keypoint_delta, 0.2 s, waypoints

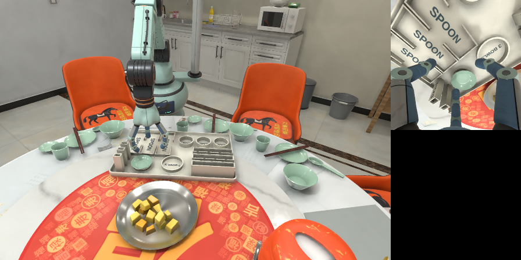R -154 458 631, 0 100 -1, 26 -1 -97, 84, tips 0 -51 146, 43 25 147, -43 25 146. Base. Camera 569, 1 54 84, 100 -2 0

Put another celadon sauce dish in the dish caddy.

R526500553512499510486501496t500501500i500500500m500500500 B500500500
